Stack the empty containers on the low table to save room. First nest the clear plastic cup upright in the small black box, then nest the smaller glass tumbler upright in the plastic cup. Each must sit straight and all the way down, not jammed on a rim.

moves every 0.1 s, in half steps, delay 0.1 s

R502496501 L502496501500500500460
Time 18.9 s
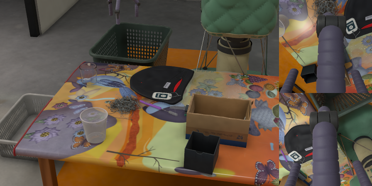C531 R494635720500600500520500598102e549516757 L481628608500600500520500598102e547511625

L497504492496502503460
L492518476491506505460
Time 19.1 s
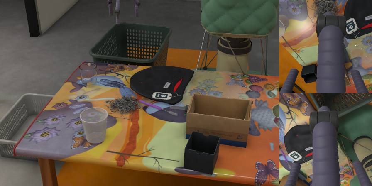C531 R494635720500600500520500598102e549516757 L481628607500600500521500598102e547511625

R502498501 L481536453482512509500
L473554429476518513500
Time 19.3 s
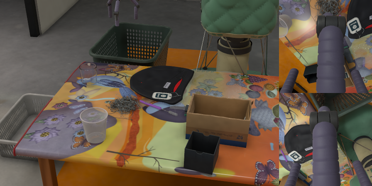C531 R494635720500600500520500598102e549516757 L479631604498600495524505597092e545513624

L464566414470522516461
L462572405467524517500
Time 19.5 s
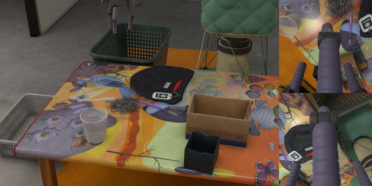C531 R494635720500600500520500598102e549516757 L476637596493599487529514595054e543517622

L460574405464524518500
L460574405464524518500
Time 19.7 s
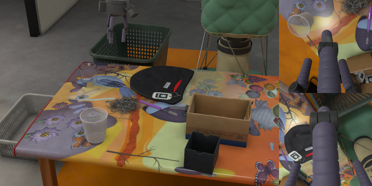C531 R494635720500600500520500598102e549516757 L472644587487597478535525590053e540523620

L460574405464524518500
L458574404464524518500
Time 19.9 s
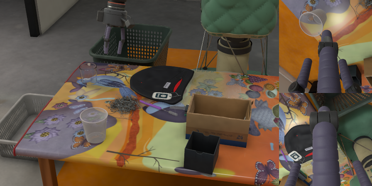C531 R494635720500600500520500598102e549516757 L469652578480593469540537584053e538531617

L459574406464524518500
L459576411466524519500
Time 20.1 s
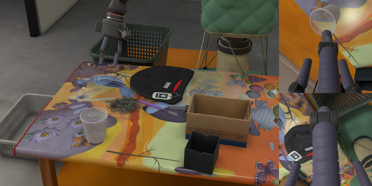C531 R494635720500600500520500598102e549516757 L465659570473588461544547576053e536539615

L462580419466524519500
L463584426466524519500
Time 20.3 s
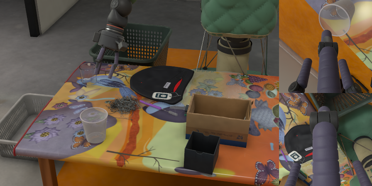C531 R494635720500600500520500598102e549516757 L461666562465582455547557568053e535550613

L468578442472520517500
L477564460480514513500
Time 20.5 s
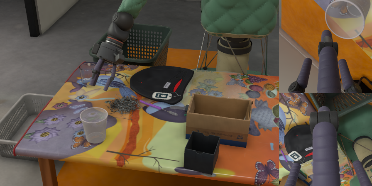C531 R494635720500600500520500598102e549516757 L458674556458576451548565559053e536562613

L486542480488508507500
hold
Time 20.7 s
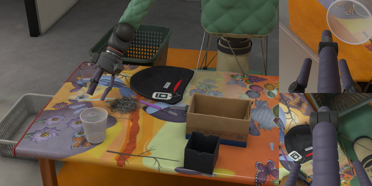C531 R494635720500600500520500598102e549516757 L456679553455573449548568555053e536570614

hold
hold
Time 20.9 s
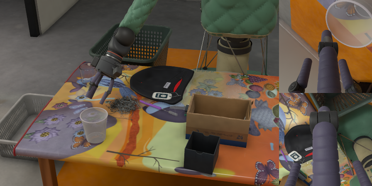C531 R494635720500600500520500598102e549516757 L456680553454572448548569554053e536572614

hold
L502496501
hold
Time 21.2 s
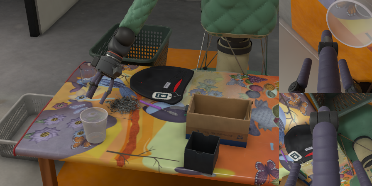C531 R494635720500600500520500598102e549516757 L456680553454572448548569554053e536572614

L504494502
L504492502
hold
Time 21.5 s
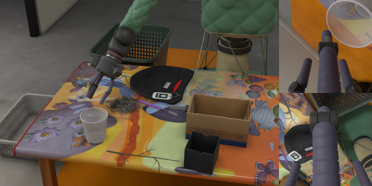C531 R494635720500600500520500598102e549516757 L456680553454572448548569554053e536571614

hold
hold
L497510496
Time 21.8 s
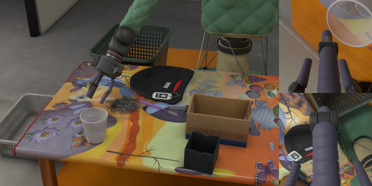C531 R494635720500600500520500598102e549516757 L456680553454572448548569554053e536571614

L490528493
L486546488
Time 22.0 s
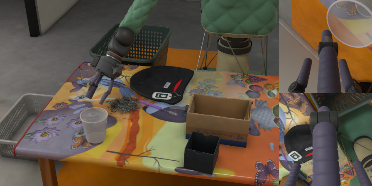C531 R494635720500600500520500598102e549516757 L455682552454572448548569554053e535574614

L484552488
L487546489
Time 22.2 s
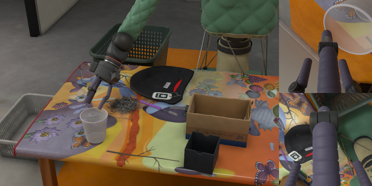C531 R494635720500600500520500598102e549516757 L453687551454572448548569554053e534580614

L491538491
L495530493
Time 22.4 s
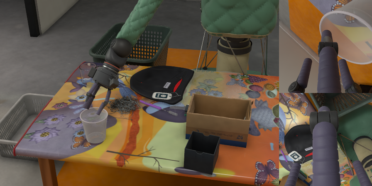C531 R494635720500600500520500598102e549516757 L452692550454572448548569554053e533585614

L496526494
L499518497
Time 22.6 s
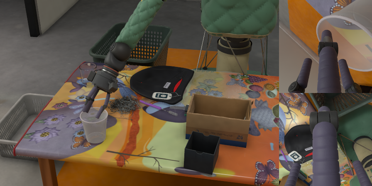C531 R494635720500600500520500598102e549516757 L451695550454572448548569554053e533589614

L500508500499500502528
L502500501
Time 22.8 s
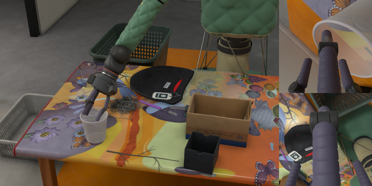C531 R494635720500600500520500598102e549516757 L451696549454572448548569554053e533591615

L504498502
hold
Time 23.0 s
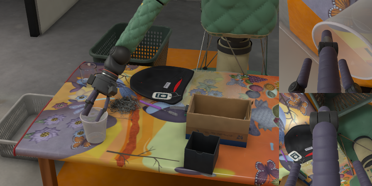C531 R494635720500600500520500598102e549516757 L451696549454572448548570554053e533592615

hold
hold
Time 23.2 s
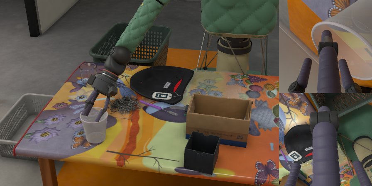C531 R494635720500600500520500598102e549516757 L451697549454572448548570554053e533592615

hold
hold
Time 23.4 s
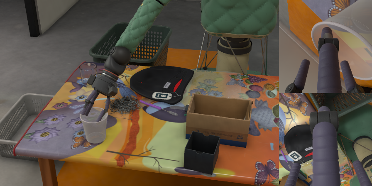C531 R494635720500600500520500598102e549516757 L451697549454572448548570554075e533592615

hold
hold
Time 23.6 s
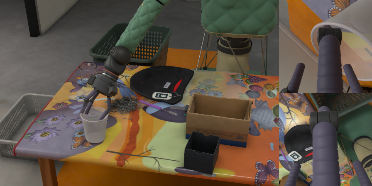C531 R494635720500600500520500598102e549516757 L451697549454572448548570554079e533592615

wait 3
L505494503
hold
hold
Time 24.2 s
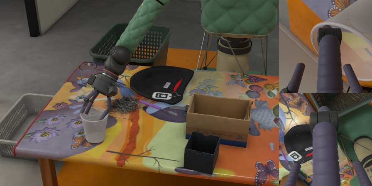C531 R494635720500600500520500598102e549516757 L451697549454572448548570554079e533592615

hold
L501482503
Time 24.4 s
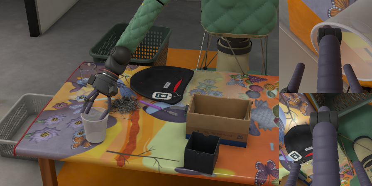C531 R494635720500600500520500598102e549516757 L452696549454572448548570554079e534592615

L501468503
L502440501500496500500
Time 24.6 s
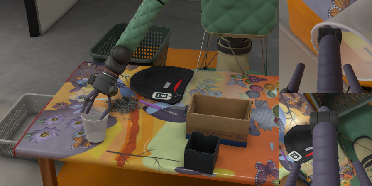C531 R494635720500600500520500598102e549516757 L451694549453572448548570553079e533590615

L505420503500494500500
L509394500500488500500e493394488
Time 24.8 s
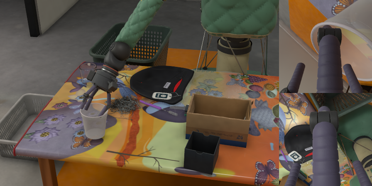C531 R494635720500600500520500598102e549516757 L451688549454572447547570554079e533583614

L517382497501484498500e495378487
L539384488503480499500
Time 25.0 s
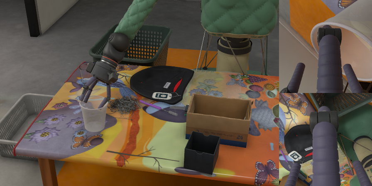C531 R494635720500600500520500598102e549516757 L452678549457571445544570556079e533572613

L566398479503478499500
L594430468503478499500
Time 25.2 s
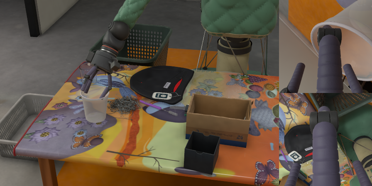C531 R494635720500600500520500598102e549516757 L457669547460572443540569560079e535561611

L611456461501478498500
L621482457501478498500
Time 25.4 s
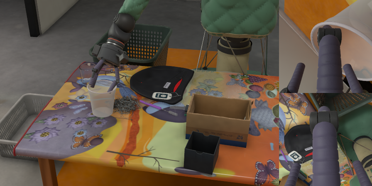C531 R494635720500600500520500598102e549516757 L466664544464572441536569563079e539555610

L625492454501478498500
L625496454501478498500
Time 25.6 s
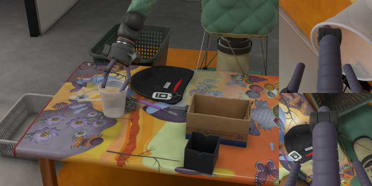C531 R494635720500600500520500598102e549516757 L477664539469573439532569565079e543552608

L624496456501478498500
L622496455501478498500
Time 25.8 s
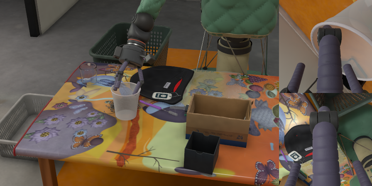C531 R494635720500600500520500598102e549516757 L488664535473573437528569567079e548550606

L624498456502478501500
L624496456502478501500
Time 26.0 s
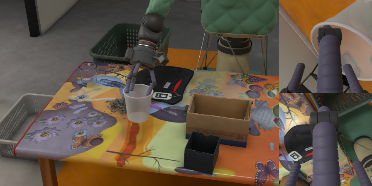C531 R494635720500600500520500598102e549516757 L499664531477573436524568569079e553548604

L624496456500478500500
L622496455501478498500
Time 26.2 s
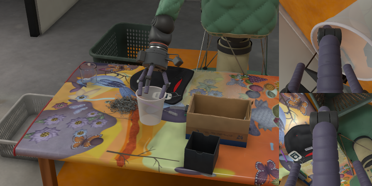C531 R494635720500600500520500598102e549516757 L510664527481573435518568571079e557547602

L622498455501478498500
L622500455501478498500
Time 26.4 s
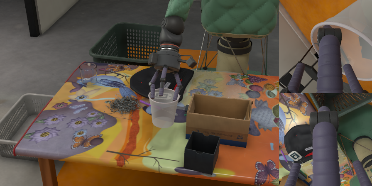C531 R494635720500600500520500598102e549516757 L521664522486574434514568572079e562546601

L621504457501480498500e543502476
L617514457500480500500e540510473
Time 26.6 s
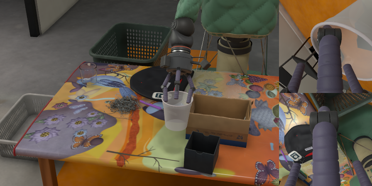C531 R494635720500600500520500598102e549516757 L532664518491574433509567573079e566546599

L608524462500480500500
L588526470500484500500
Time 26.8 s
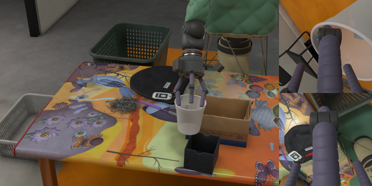C531 R494635720500600500520500598102e549516757 L542667514495574433505567574079e569548596

L563522480
L537512489500496500500
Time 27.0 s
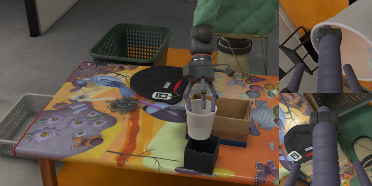C531 R494635720500600500520500598102e549516757 L548669512497574433502567574079e572550595

hold
hold
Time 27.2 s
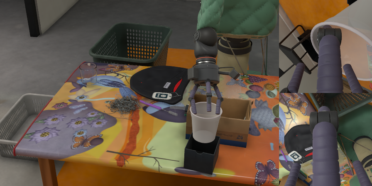C531 R494635720500600500520500598102e549516757 L550670511498574433502567574079e572551595

hold
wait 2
L500496500
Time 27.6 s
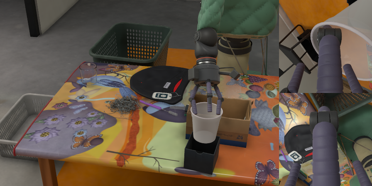C531 R494635720500600500520500598102e549516757 L550670511498574433502567574079e572551594

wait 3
L497510501501500498500
L496528498503500499500
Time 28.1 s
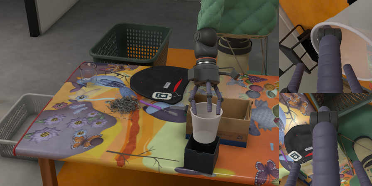C531 R494635720500600500520500598102e549516757 L550670511498574433502567574079e572551594

L496550498
L498562499502500501500
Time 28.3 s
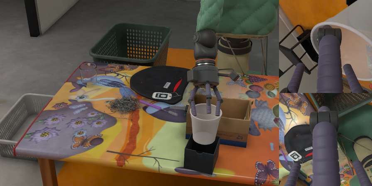C531 R494635720500600500520500598102e549516758 L549674511498575434502566575079e571555593

L501572503
L501572503
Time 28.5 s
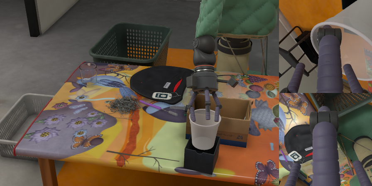C531 R494635720500600500520500598102e549516757 L549680511498575434502566575079e571561592

L501566503500500500500
L502554501
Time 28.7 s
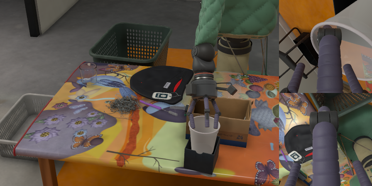C531 R494635720500600500520500598102e549516758 L549687511498575434502566575079e570568592

L502540501
L504526502
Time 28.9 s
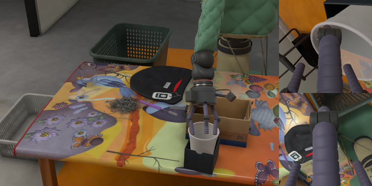C531 R494635720500600500520500598102e549516758 L549692511499576435502565576079e570572592

L502518501
L502512501
